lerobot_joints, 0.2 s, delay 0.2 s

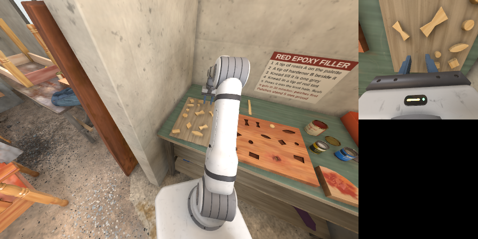R joints 20 40 81 0 59 5, 644 -217 66, 0 0 -100, 42 91 0, 37. Torso joints 415. Base. Camera 2 134 627, 67 -14 -73, -21 -98 0
{"j1.pos": 20.4, "j2.pos": 40.2, "j3.pos": 80.7, "j4.pos": -0.1, "j5.pos": 59.4, "j6.pos": 4.6, "grip.pos": 34, "t1.pos": 415.2, "forward.pos": 0.0, "left.pos": 0.0, "turn_left.pos": 0.0}

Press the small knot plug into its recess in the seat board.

{"j1.pos": 15.1, "j2.pos": 44.3, "j3.pos": 74.9, "j4.pos": 0.2, "j5.pos": 61.4, "j6.pos": 7.0, "grip.pos": 34, "t1.pos": 415.3, "forward.pos": -0.1, "left.pos": 0.0, "turn_left.pos": 0.0}
